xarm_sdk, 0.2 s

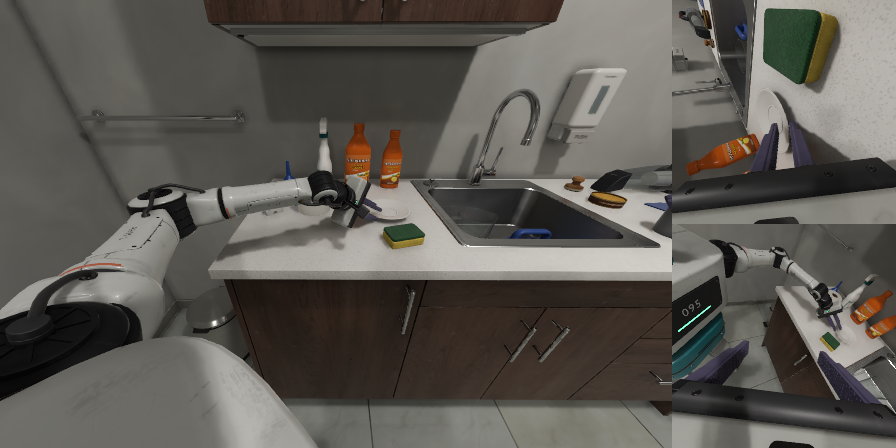R 374 -37 268, -5 76 -65, 95 24 21, 128. L 657 418 25, 83 -1 -56, -56 0 -83, 20. Camera 133 64 359, 60 61 -52, 71 -70 0
right.set_servo_cartesian([374.1, -37.5, 268.2, 162.3, -46.8, 117.0])
right.set_gripper_position(850)
left.set_servo_cartesian([656.6, 418.2, 25.4, -124.0, 0.0, -90.4])
left.set_gripper_position(134)

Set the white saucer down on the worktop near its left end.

right.set_servo_cartesian([374.3, -37.6, 268.2, 162.3, -46.8, 117.0])
left.set_servo_cartesian([656.5, 417.9, 25.2, -124.0, 0.0, -90.4])
left.set_gripper_position(2)
